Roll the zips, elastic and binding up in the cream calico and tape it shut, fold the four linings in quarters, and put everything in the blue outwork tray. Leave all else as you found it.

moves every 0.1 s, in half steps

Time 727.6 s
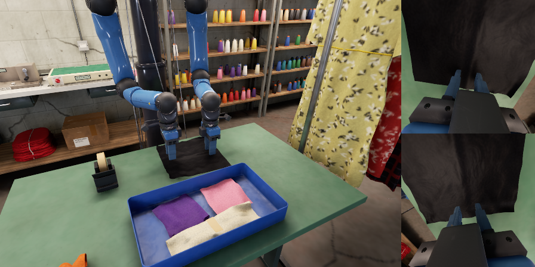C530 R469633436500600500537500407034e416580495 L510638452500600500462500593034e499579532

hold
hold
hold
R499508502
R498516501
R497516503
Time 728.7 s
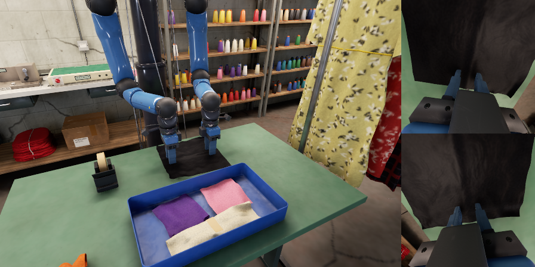C530 R469638436500600500537500407034e415580496 L510638452500600500462500593034e499579532

R500506500
R500504500
hold
hold
R500504500500500500495 L500504500500500500495
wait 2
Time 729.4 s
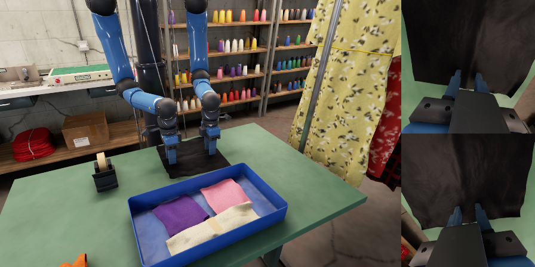C530 R469638436500600500537500407032e415580496 L510638452500600500462500593034e499579532

R500504500500500500495
R500504500500500500495
R500504500500500500495 L500502500500500500495
R500504500500500500495
R500504500500500500495 L500504500500500500495
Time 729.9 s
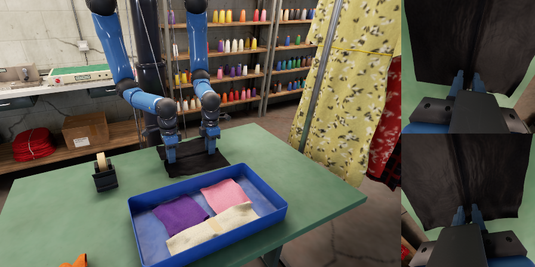C530 R469638436500600500537500407020e415580496 L510638452500600500462500593024e499579532

R500504500500500500495
R500504500500500500495 L500502500500500500495
R500504500500500500495
R501504498500500500496 L500504500500500500495
R501504498500500500497
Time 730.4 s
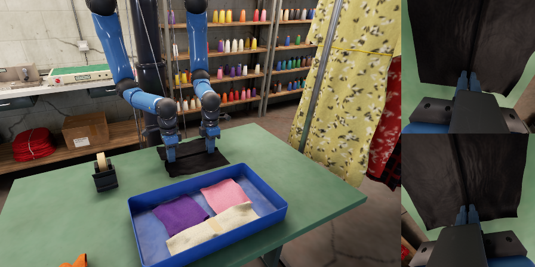C530 R469638436500600500537500407008e415580496 L509638452500600500462500593009e499579532

L500502500500500500497
R500504500500500500497
L501504498500500500497
hold
hold
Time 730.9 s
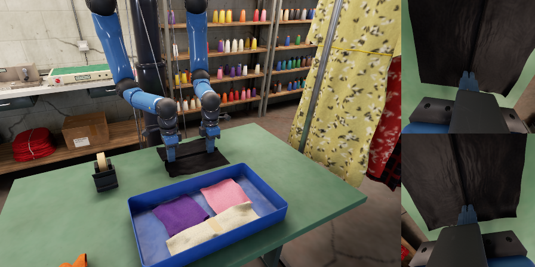C530 R469638436500600499537499407002e415580496 L509638452500600500462500593002e499579532

L500502500500500500504
R498504499502500501504
hold
hold
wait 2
R500486500496500499500 L501484498498500499500
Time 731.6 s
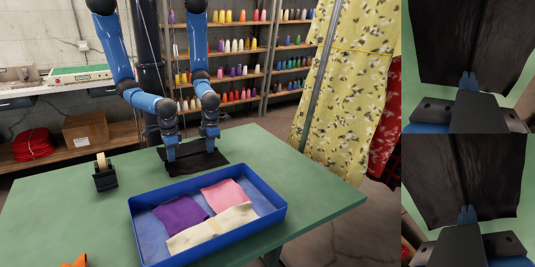C530 R469638436500600500537500407002e415580495 L509638453500600500462500593002e498579532

R501466498494498498500 L501464496494500498500
R502454494492498498500 L502452494493500496500
R502452494493500496500 L503452497493500496500
R504454493493500496500 L503454497493498496500
R505454491494498498500 L504454495494498498500
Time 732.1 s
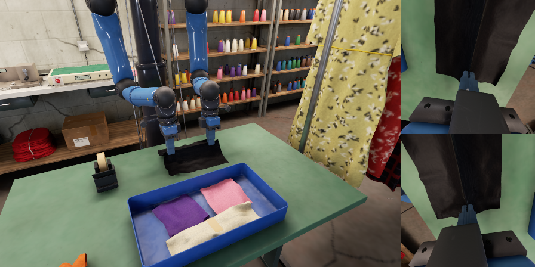C530 R469627435503600494538493408002e414581497 L510627451503600493462507592002e498580534

R507452485492498498500 L506452487492500498500
R508452480491498495500 L508452481491498495500
R512450474491498495500 L509450478491498495500
R513450471490498497500 L513450472491498495500
R514456467489498497500 L516456469491498495500
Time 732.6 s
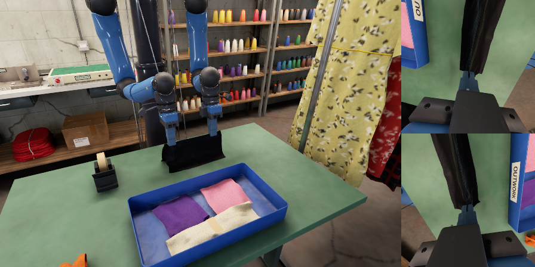C530 R472613429507599486539484409002e417579494 L512613446507599485461516591002e498579530

R517464463490498497500 L516464467491498495500
R518472462492498498500 L517472463492498498500
R519478458494498498500 L518480462494498498500
R520484456495498496500 L519484458494498498500
R523486453 L522486455494498498500
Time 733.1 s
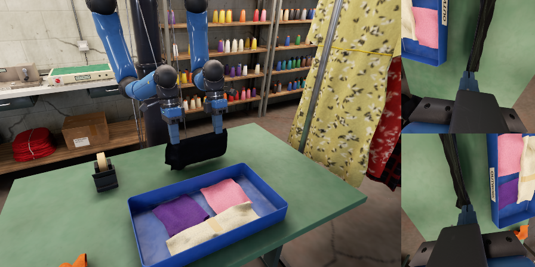C530 R477606418510597479540477411002e422576487 L517606436510597479460523589002e500575522

R523490453496498499500 L522488455494498498500
R520492454494498498500 L520492456
R519498460 L518498462
R518504462 L517504463498500499500
R517508465 L517510465
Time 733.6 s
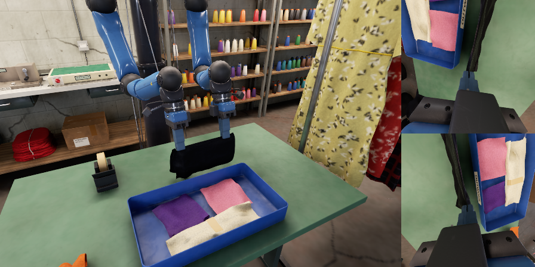C530 R483605405511597477541474412002e428570478 L523605424510597477459525588002e503570513

R514510469 L514510467
R508508481 L508506481
L504502495
R499498502
hold
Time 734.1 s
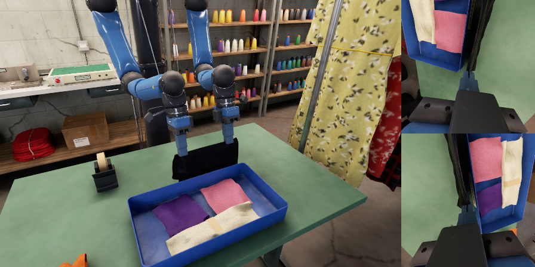C530 R485607401511597477541474412002e430568475 L525607419511597476459526588002e504568510

hold
hold
hold
L500502500
hold
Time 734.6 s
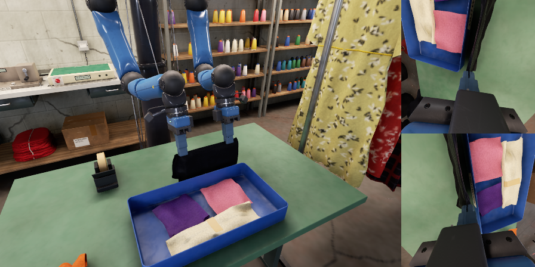C530 R485607401511597477541474412002e430568475 L525607419511597476459526588002e504568510

hold
L499498502
hold
hold
hold
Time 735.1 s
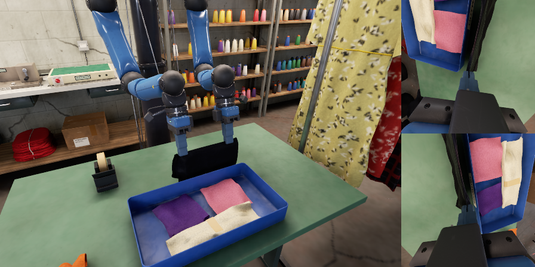C530 R485607401511597477541474412002e430568475 L525607420511597476459526588002e504568510

hold
hold
hold
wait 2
R488492526 L488492526
R476482551 L476484551
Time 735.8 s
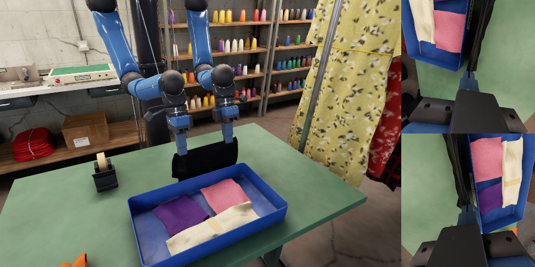C530 R484606403511597477541474412002e429569477 L524606421510597476459526588002e504569512

R471480562 L471482562
R471482562 L471482562
R474488559 L473488561
R475494555 L475494555
R475498555 L475498555
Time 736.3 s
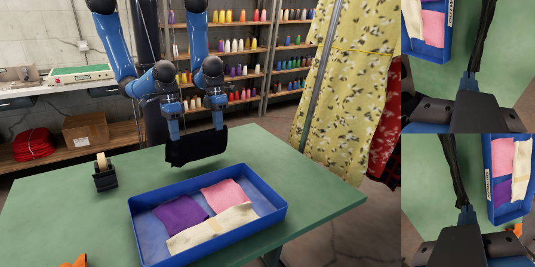C530 R476602420511597476541474413002e421577488 L516602438511596476459526587002e500577525

R474500557501500502500 L474500557502500501500
R471500560 L471500560
R471500560502500501500 L471500560502500501500
R471502560 L473500561504500501500
R472502556504500501500 L474502559
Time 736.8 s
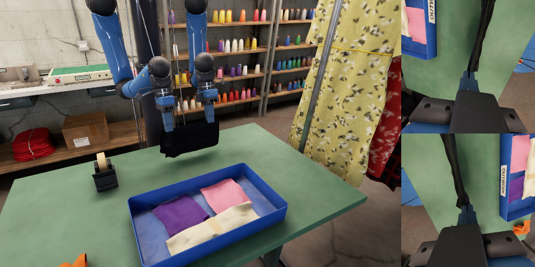C530 R469602436511597477541475412002e413582500 L509602454510597478459525588002e496582538

R476502551 L476502551
R479502548 L478502545502500501500
R481502540502500501500 L481504540
R486504533 L486504533502500501500
R487510528503500503500 L487510528504500501500
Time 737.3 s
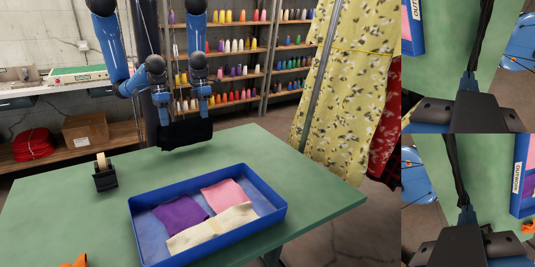C530 R463603448510597479541477412002e406584508 L503603467510597479459523588002e495584549

R489516522503500503500 L489516522506500502500
R493522515506500502500 L493520515505500504500
R495524509506500502500 L495522509505500504500
R501522498507500504500 L501522498506500502500
R507518485509500505500 L507520485508500502500
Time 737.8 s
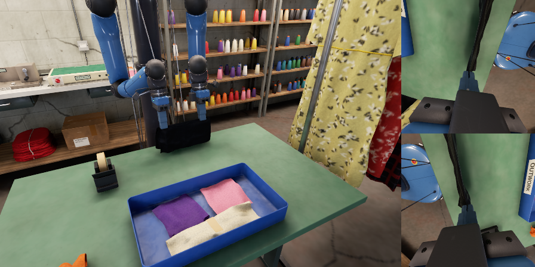C530 R462609451507598484541483411002e404584510 L501609470507598484459518589002e495584552

R512516474510500503500 L512516474511500505500
R514516469510500503500 L516516469511500505500
R513514471511500505500 L513516471511500505500
R511514476513500506500 L511514476511500505500
R511514478513500506500 L511514478511500505500
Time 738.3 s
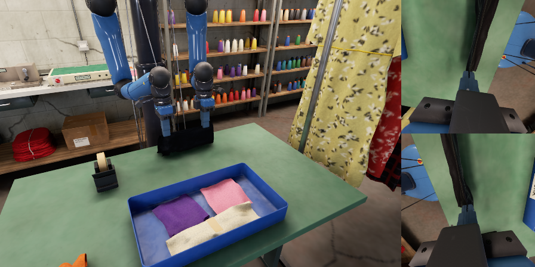C530 R465613444503600495542494409002e411582501 L505613463502600495458506591002e496582541

R509514478511500505500 L511514478511500505500
R509516476511500505500 L511516476513500506500
R512520474513500506500 L512520474513500506500
R515526471515500507500 L513524471513500506500
R514530467515500507500 L514528467515500507500
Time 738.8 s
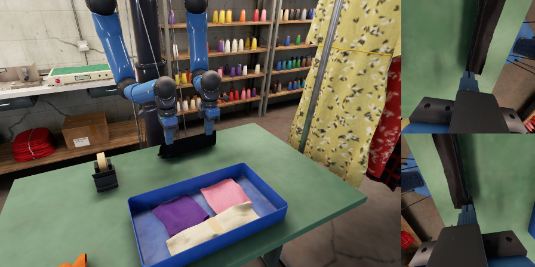C530 R468619437497600508542508410002e419578491 L508619456497600507458492590002e499578529

R515532465515500507500 L517532465517500507500
R516532467515500507500 L516534467517500507500
R513530471513500506500 L513532471513500506500
R512528474513500506500 L512528474511500505500
R511526478513500506500 L511526478511500505500
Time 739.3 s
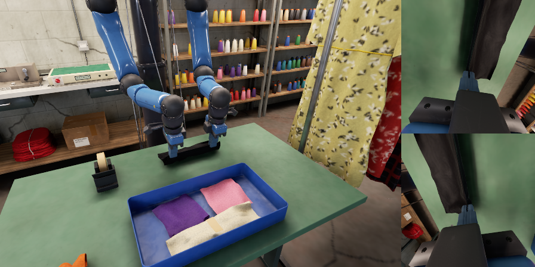C530 R472628428490597522541524412002e428570478 L512628447490597521459476588002e503570513

R511526478511500505500 L511524478511500505500
R508524480511500505500 L508524480513500506500
R508522481511500505500 L508522481513500506500
R507518483511500505500 L507518483511500505500
R507514485509500505500 L507516485510500503500
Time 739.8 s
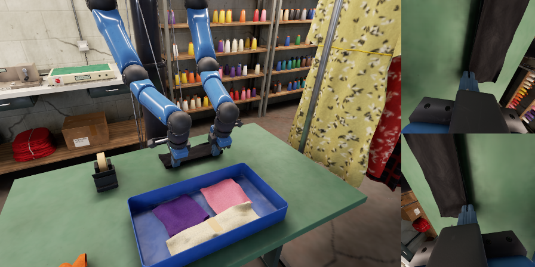C530 R475634423485593533539536415002e437557465 L514634441484593532461464585002e508557497

R505510491508500502500 L505510491506500502500
R501504498
hold
L499500504502500501500
hold
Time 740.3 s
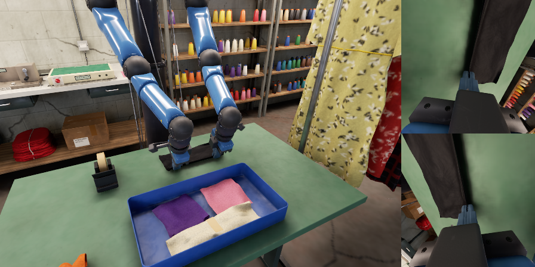C530 R475636422484592536539539416002e440550459 L515636440484592535461461584002e509548491

hold
hold
hold
R499498502500500500510 L499496502500500500510
R499496504 L499496504498500499500
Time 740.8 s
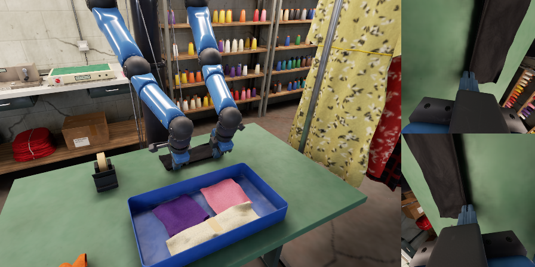C530 R475636422484592536539539417002e440550459 L515636440483592535461461583002e510548491

R499496504498500499500 L499496504
R499496502498500499514 L499496504500500500508
R499496502 L499496502500500500500
R500496500500500500506 L499498502498500499506
R500496500 L500496500
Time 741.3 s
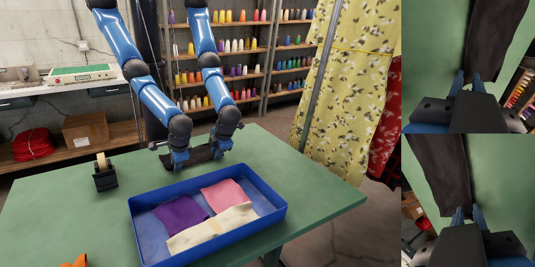C530 R475635422484592535539538416024e439553461 L515635441484593534461462584024e509553494

R500496500498500499500 L500496500498500499500
R501496496494500498500 L501496496495500496500
R502496492491500495500 L505496491491500495500
R507496485489500495500 L507496485489500495500
R508496481489500495500 L510496482489500495503
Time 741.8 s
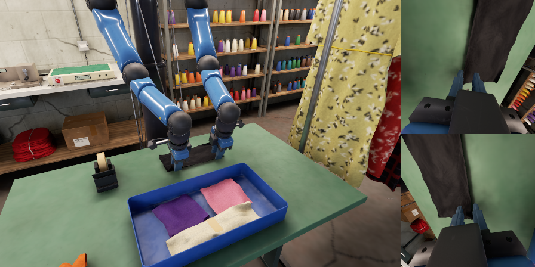C530 R476634420487595529540532414024e437557464 L516634439487595529460469586024e508557498

R510494480487500494500 L508494480489500495500
R508494481489500497503 L508494481489500495500
R507492485489500495500 L507492485487500494500
R506488487485500493504 L505488489487500494500
R505484491485500493500 L505484491487500494500
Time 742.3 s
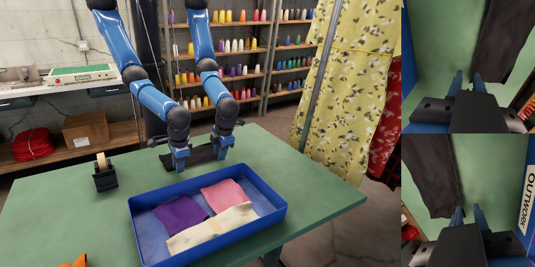C530 R478632415492598518541519411028e434561468 L518632434492598518459481589027e507560501

R505480491487500494500 L505480491485500493503
R505476491487500494500 L503476490485500493500
R504472493487502494505 L504472493487500494500
R504464499489512495500 L512462502489494495500
R507454504490524497503 L520452510489488495500
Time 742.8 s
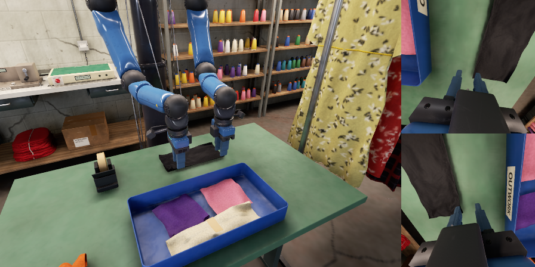C530 R480624414498600506538506408033e431566473 L520624432498600505456495590030e505566508

R508452509490530497500 L524450518489484495500
R510456509490530497504 L525454520489484497500
R512468510492530498500 L527458521489486497500
R512478510495530496504 L527462521489484495500
R510490509496532499500 L527468523489478497500
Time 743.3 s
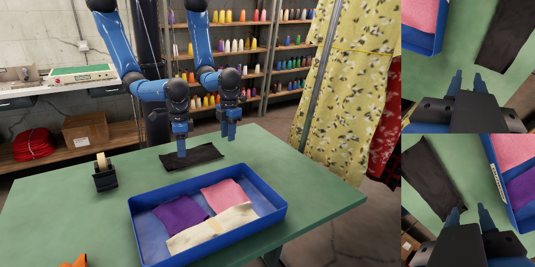C530 R482614416501600498510498401044e430569477 L527612438502600493443507582030e506572517

R509498511498534499505 L526472525485472500500
R511500512500534500500 L527472527484470499500
R510500514502534501504 L527472529484468499500
R510498514502536499500 L528476532483468501500
R510498514502536499504 L529478534483470501500
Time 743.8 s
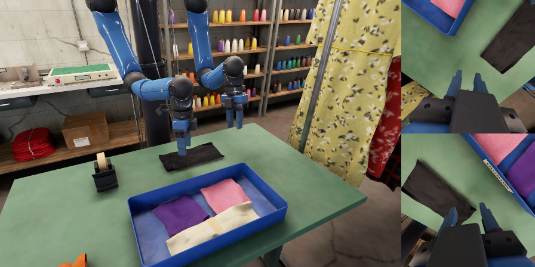C530 R485614419501600497477498403053e431569479 L535604445507598479423518561030e506577527

R510500514500534500500 L529480536484470499500
R512500514500534500505 L528482538484470499500
R512500514502536501500 L530486540484468499500
R512498514502536501504 L528488538484470499500
R514498517500534500500 L518494524490482499500
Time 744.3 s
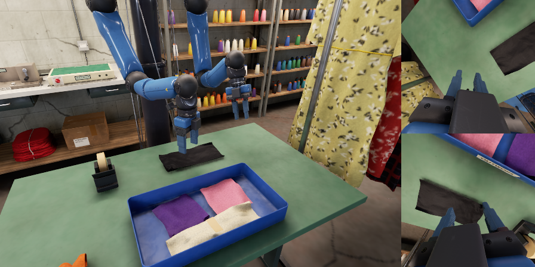C530 R489614423500600498446499416066e433569480 L543600456515593467409526532030e504581540

R514500517501534498505 L506498508
R512502514502536499500
R514500515502536501504
R516498515500534500500
R516498517501534498505
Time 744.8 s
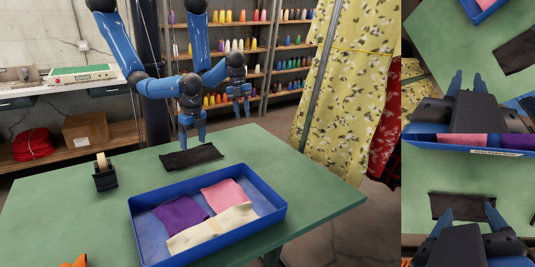C530 R493614427500600499421499439075e435569481 L543599457516593466408527529030e504582541

R515500519502534499500
R514500517502532501500
R510500509500520500500
hold
hold
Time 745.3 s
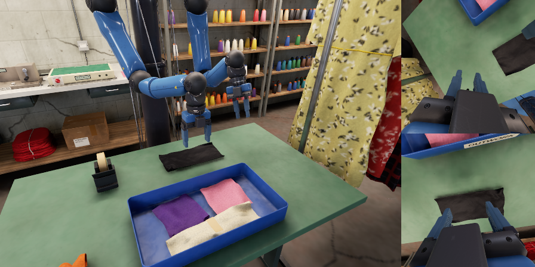C530 R496614431500600500409500458080e436568482 L543599457516593466408527529030e504582541

R498498499500500500500
R498502499
R500524500
R500548500500502500500
R499554498
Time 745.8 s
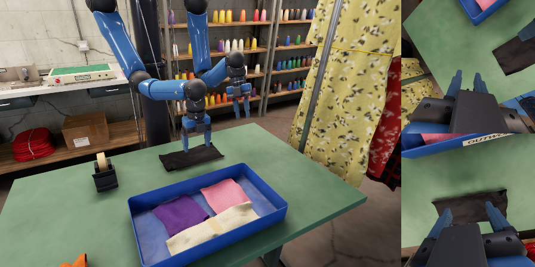C530 R496621430500600500409500459080e435569483 L543599457516593466408527529030e504582541

R499550498500502500500
R501544498500504500500
R501538498
R500532500
R500526500
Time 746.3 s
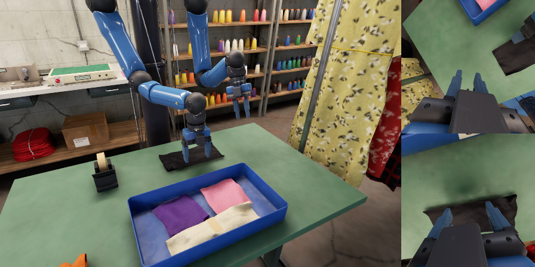C530 R495632430500600500408500460080e435569482 L543599457516593466408527529030e504582541

R500522500
R500520500
R500516500
R500514500
R500512500
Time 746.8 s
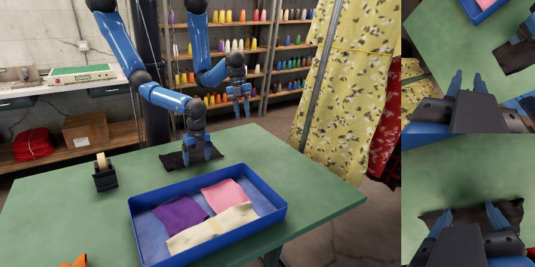C530 R496637430500600500408500460080e436568482 L543599457516593466408527529030e504582541

R500510500
R500508500
R500504500
hold
R500504500
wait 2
R498504499500500500495
hold
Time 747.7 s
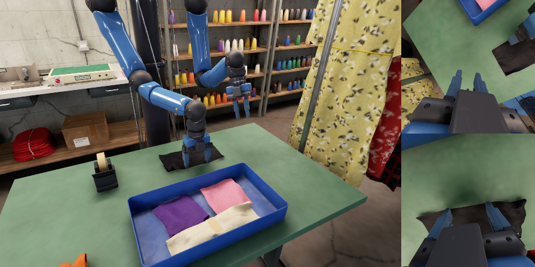C530 R496638430500600500408500460080e436568482 L543599457516593466408527529030e504582541

hold
R499504502
hold
R499504502500500500495
hold
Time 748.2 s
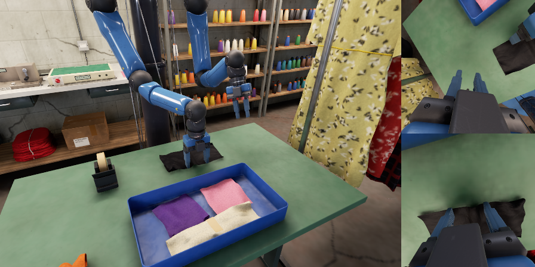C530 R496638430500600500408500460071e436568482 L543599457516593466408527529030e504582541

R500504500500500500495
hold
R498504499500500500495
hold
R498504501500500500495
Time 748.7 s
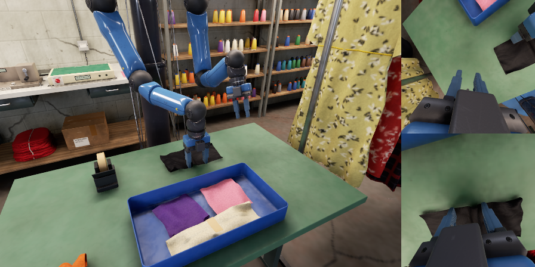C530 R496638430500600500408500460056e436568482 L543599457516593466408527529030e504582541

hold
R499504502500500500496
hold
hold
R499504502500500500495
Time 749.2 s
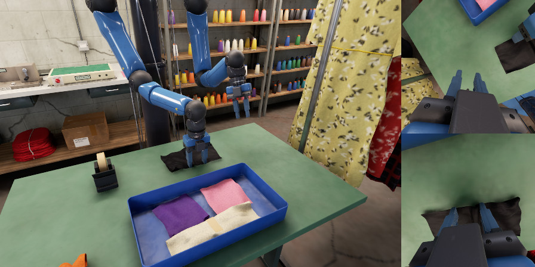C530 R496638430500600500408500460047e436568482 L543599457516593466408527529030e504582541

hold
R498504499500500500495
hold
R499504502500500500495
hold
